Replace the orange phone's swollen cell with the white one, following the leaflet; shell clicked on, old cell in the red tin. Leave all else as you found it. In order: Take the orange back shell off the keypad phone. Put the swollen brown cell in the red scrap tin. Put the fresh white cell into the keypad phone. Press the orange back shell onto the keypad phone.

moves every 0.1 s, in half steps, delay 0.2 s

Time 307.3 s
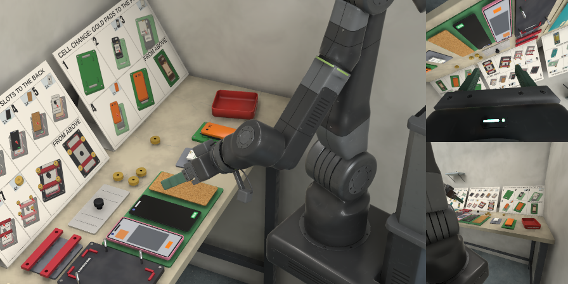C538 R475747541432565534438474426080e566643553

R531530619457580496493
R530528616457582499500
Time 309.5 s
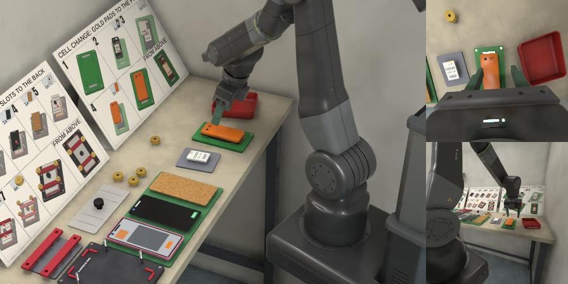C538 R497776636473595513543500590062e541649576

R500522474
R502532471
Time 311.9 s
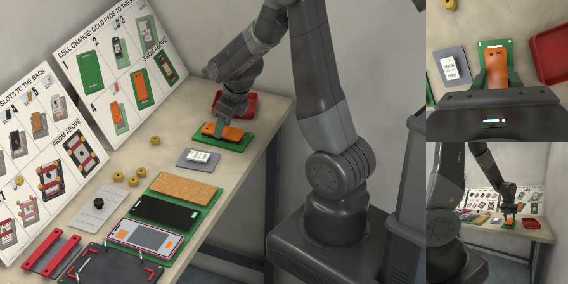C538 R497783631474596513543500590047e537650577

R432488530
R411494541
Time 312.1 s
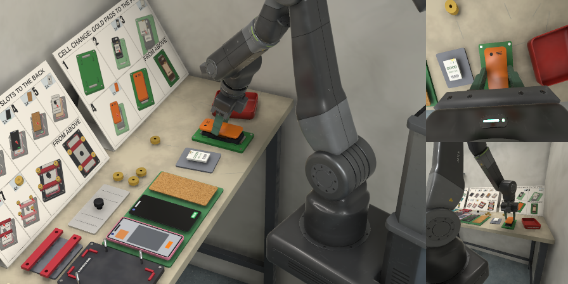C538 R496781632474596513543500590047e537650576

R403500545
R407510543
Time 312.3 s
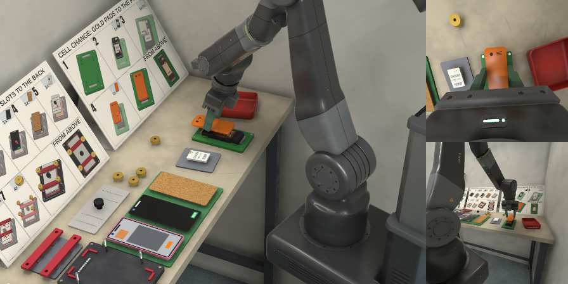C538 R489780635474596513543500590047e534651578

R419518538
R443530526
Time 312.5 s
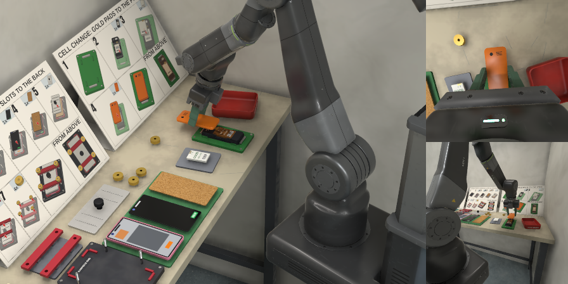C538 R478780640474596513543500590047e528654581

R469536514
R489530504
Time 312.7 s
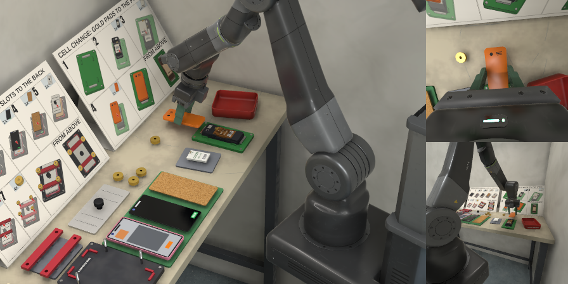C538 R469782644474596513543500590047e522658585

R500520500502500501510
R503510500
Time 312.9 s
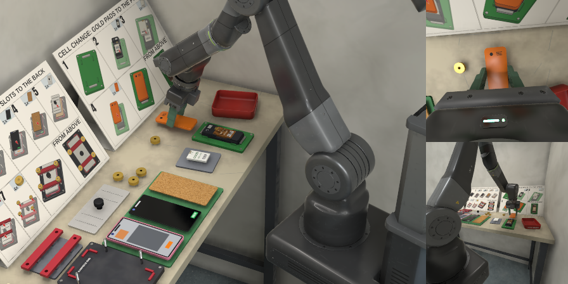C538 R465786646474596513543500590047e518661588

hold
R501500498
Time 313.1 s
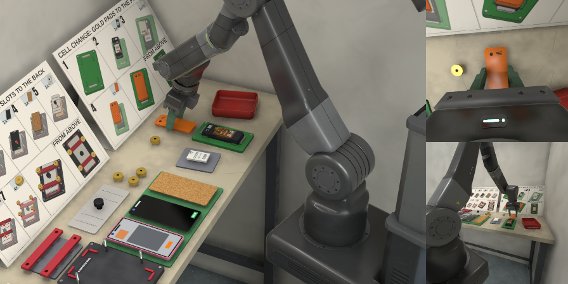C538 R465788646474596513543500590047e516662589

hold
hold
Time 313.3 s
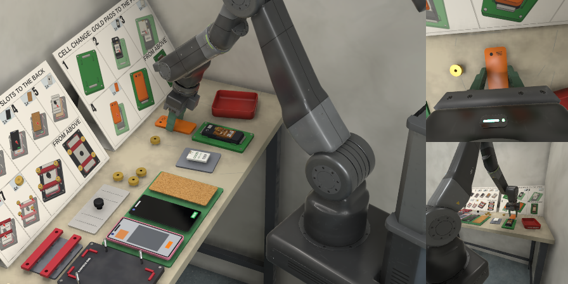C538 R465789646474596513543499590047e516662589

hold
hold
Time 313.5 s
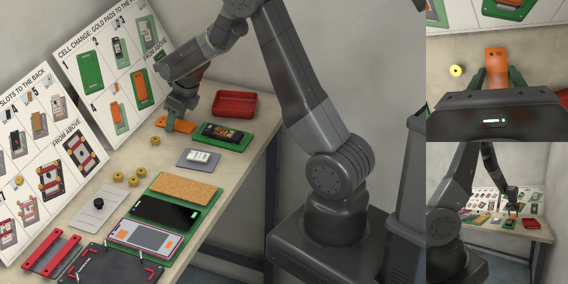C538 R465789646474596513543499590057e516662589

hold
hold
R501496498
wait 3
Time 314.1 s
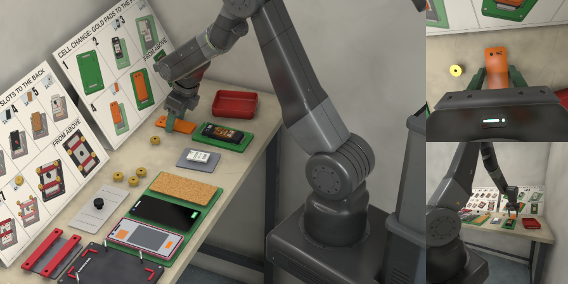C538 R465789646474596513543499590057e516662589

R503490500
R505478497
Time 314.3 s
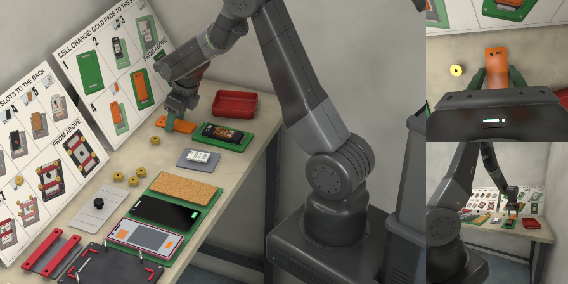C538 R465788646474596513543499590057e516662589

R513458493
R528448487500500500496
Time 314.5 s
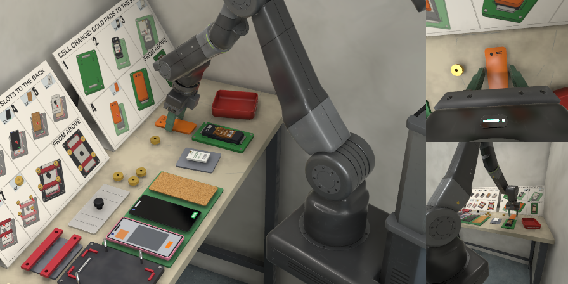C538 R465787646474596513543499590057e516662589

R560458473
R585476460500500500492
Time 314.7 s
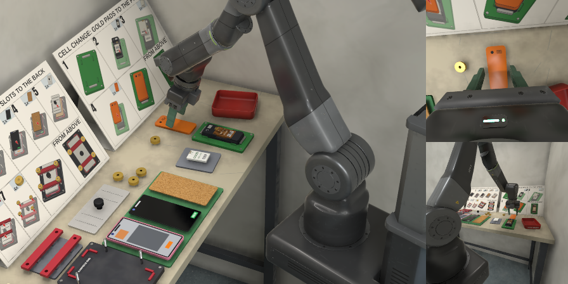C538 R467782645474596513543499590057e519660587

R599488453
R597496452500500500489
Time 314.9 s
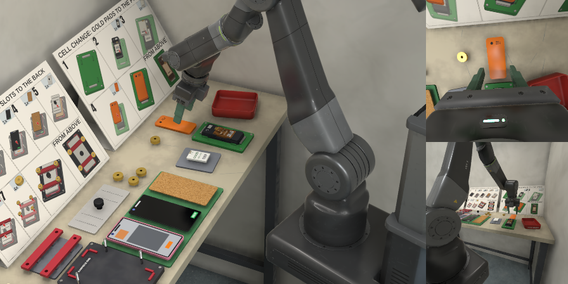C538 R474779642474596513543499590057e525656583

R586500459
R570500466
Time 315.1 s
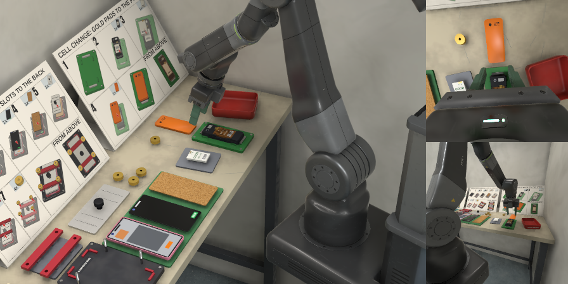C538 R484778637473595513543499590046e531652579

R549500477
R530500485
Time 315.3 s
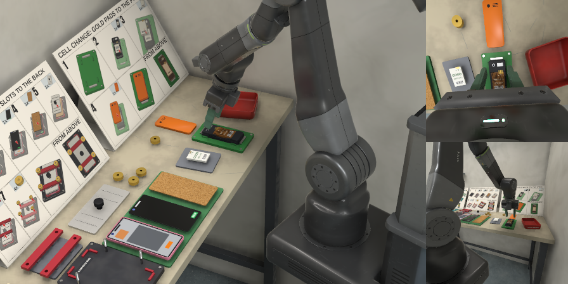C538 R493778633473595513543499590046e537649575

R513500493498500499500
hold
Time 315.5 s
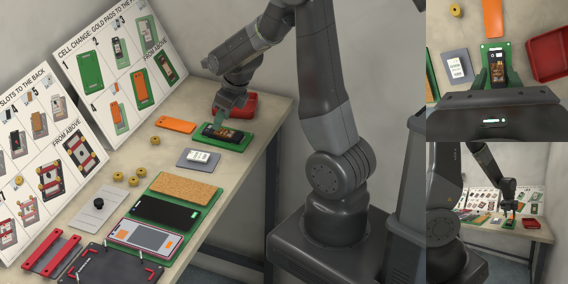C538 R498778631473595513543499590046e540648573

hold
hold
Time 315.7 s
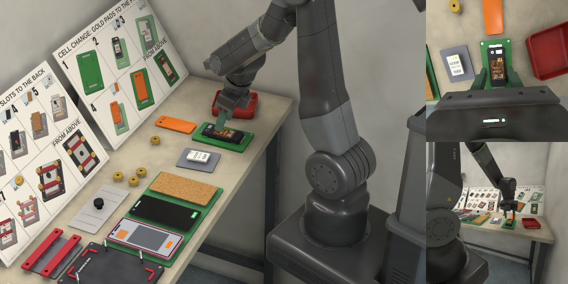C538 R499778630473596513543500590046e541648573

R501506498500500500497
R500514500
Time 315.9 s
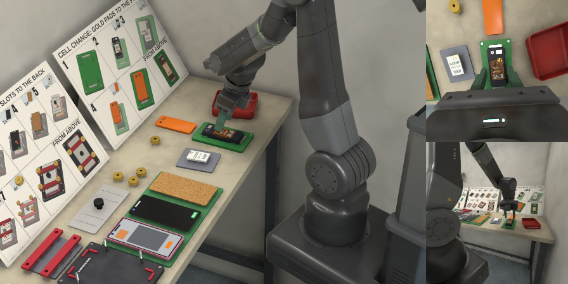C538 R499778630474596513543500590046e541648573

R500522500
R500526500
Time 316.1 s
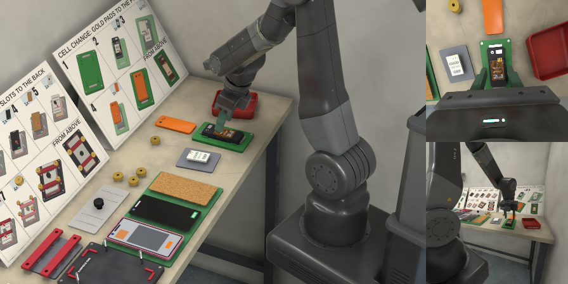C538 R499779630474596513543500590046e541648573

R501524498
R500516500
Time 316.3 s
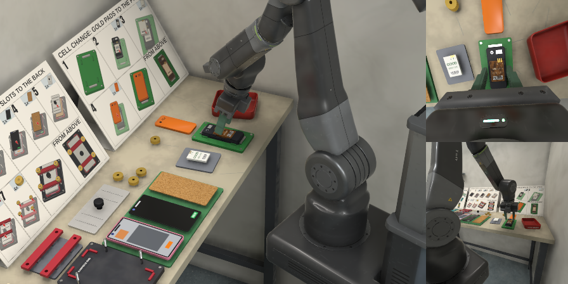C538 R498782630474596513543500590043e539649575

R501508498
hold
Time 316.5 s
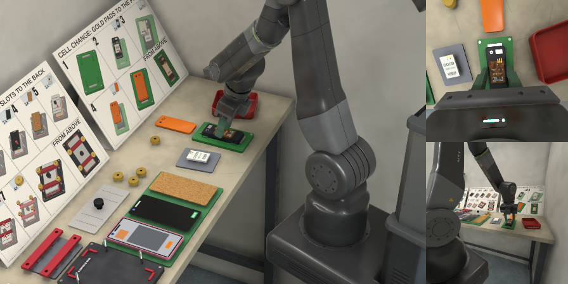C538 R498784630474596513543500590043e537650577

hold
R500498500500498500485
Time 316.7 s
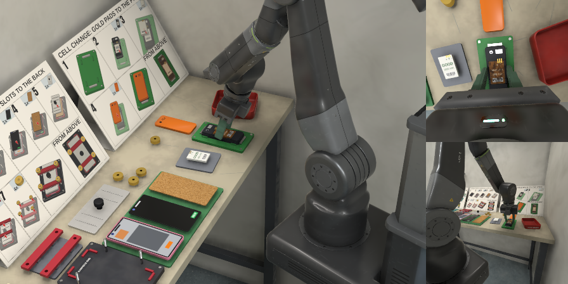C538 R498785630474596513543500590043e537650578

hold
R501498498500500500500
hold
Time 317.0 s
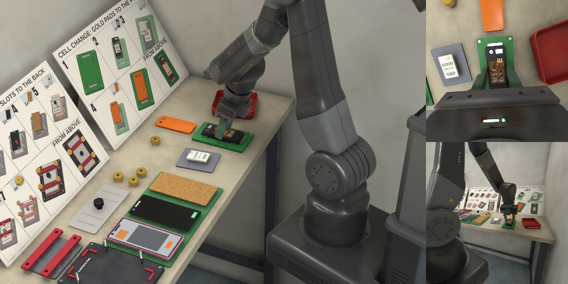C538 R498785630474596513543500590043e537650578

hold
R500500500
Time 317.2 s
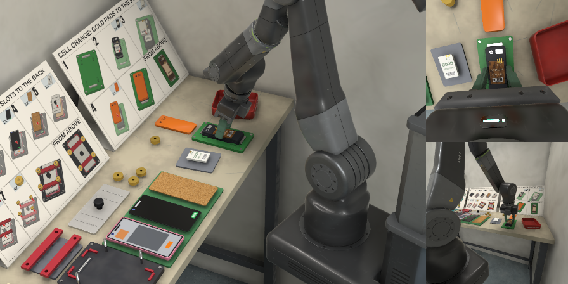C538 R498785630474596512543500590034e537650578

R500500500500500500494
hold
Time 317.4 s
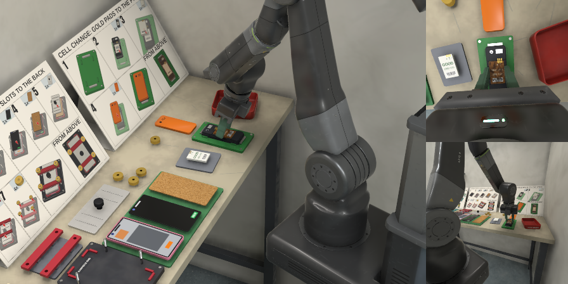C538 R499785630474596513543500590033e537650577

hold
R501490498
R503480500
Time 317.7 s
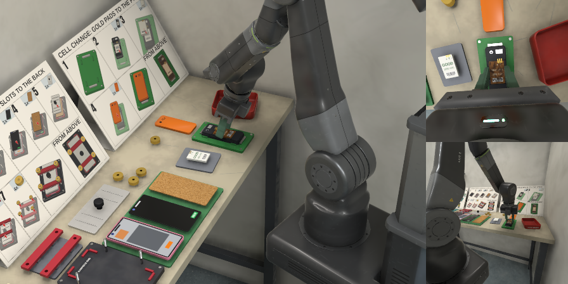C538 R498785630474596512543500590033e537650578

R504466508500498500500
R507460523500494500500
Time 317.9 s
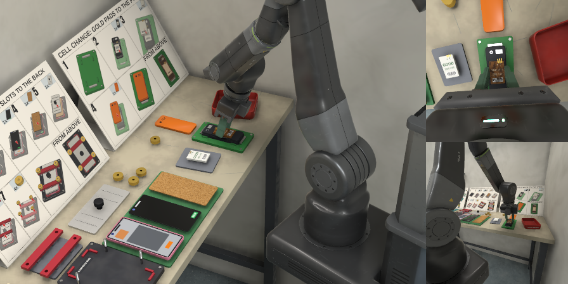C538 R498783630474596513543500590033e537650577

R513466554500488500500
R519480582500482500500
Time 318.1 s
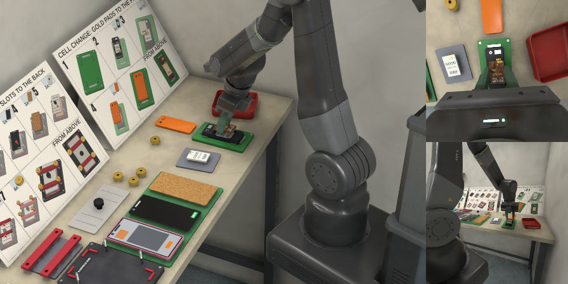C538 R499780632474596512542500591033e539649575

R523492603500480500500
R523498606501478498500
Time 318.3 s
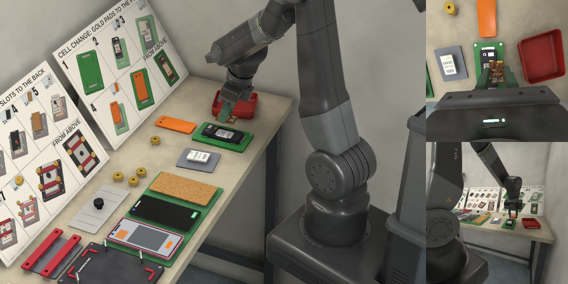C538 R501776638473596511537500593033e541649576

R522502594501480498500
R520504575500484500500
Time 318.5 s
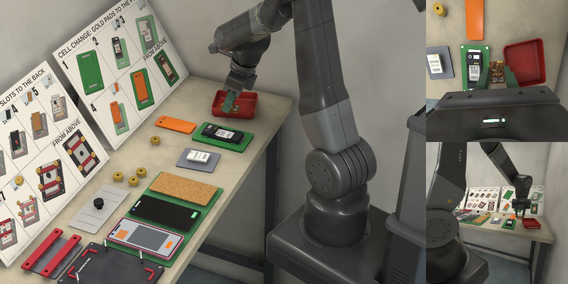C538 R503776650472596508529500596033e541651583

R513508548502490501500
R507510526
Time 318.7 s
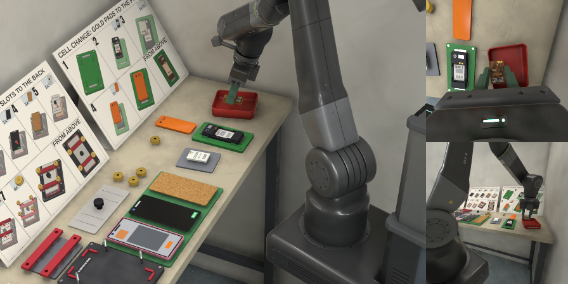C538 R505776659472596506522500598033e540653590

R502506507501498498500
R502500501
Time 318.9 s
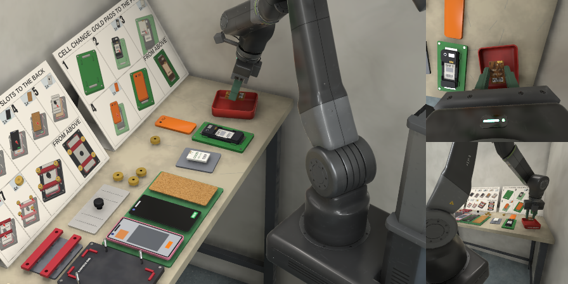C538 R507778664471596505519500598033e540656595

hold
hold
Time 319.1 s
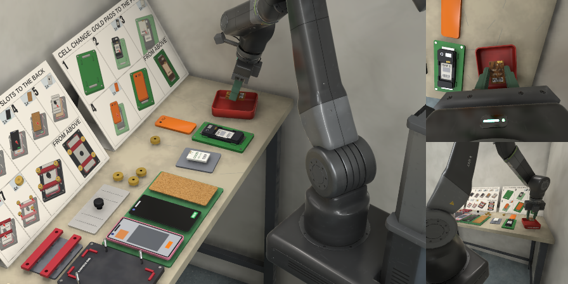C538 R507778665472596505518500598033e540656597

hold
hold
R498498496
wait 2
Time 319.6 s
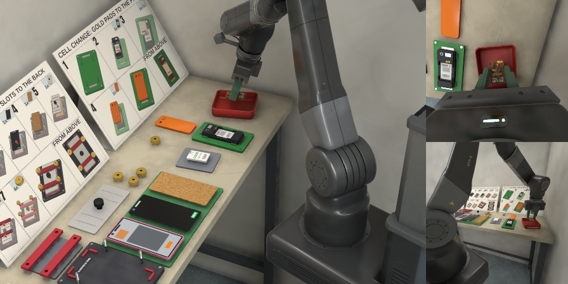C538 R507778665472596505519500598033e540656597

hold
R502510497
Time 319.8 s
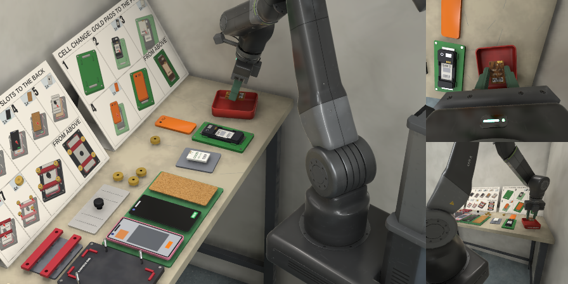C538 R506778665472596505519500598033e539656597

R502522497500500503500
R500534497
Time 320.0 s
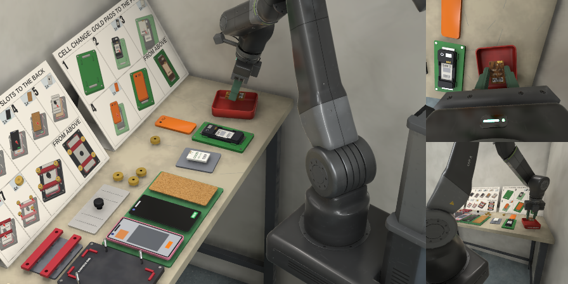C538 R506778665472596505519500598033e539656597

R500536500
R500532497
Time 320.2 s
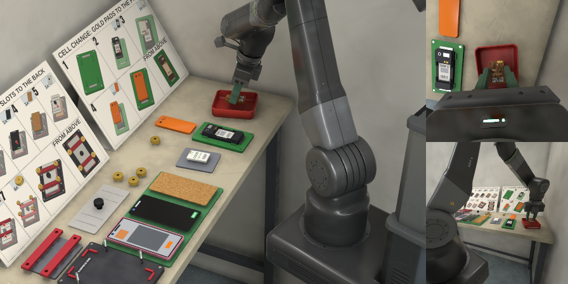C538 R507781664471596505519500598033e539657598

R501522498500500500510
hold
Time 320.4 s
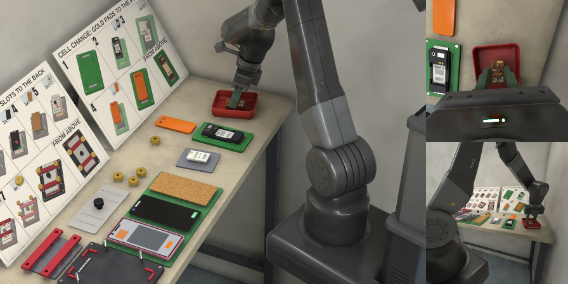C538 R506786665471595505519500598033e538659600

R501502498
hold
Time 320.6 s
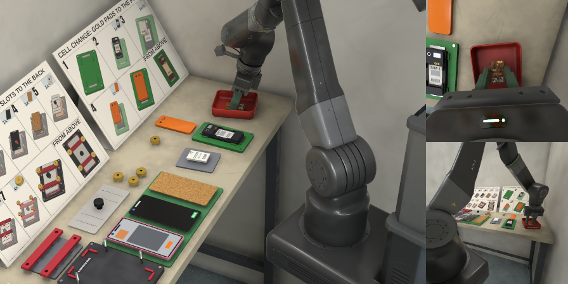C538 R506788664471596505518500598033e537660602

hold
hold
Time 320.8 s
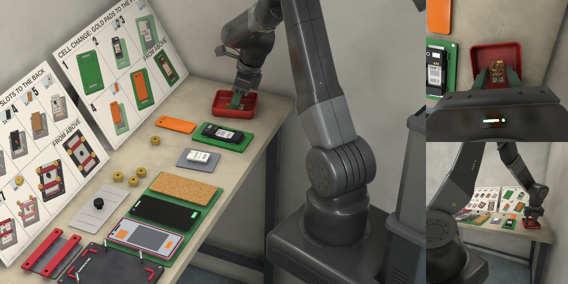C538 R506788664471596505519500598043e537660602

R501486498
R501472496
R499450489
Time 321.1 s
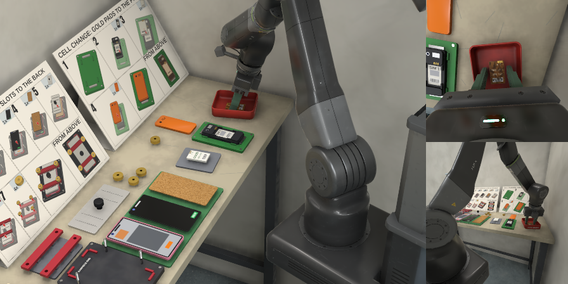C538 R506788664471596505519500598043e537660602

R492436475
R476446443500504500500
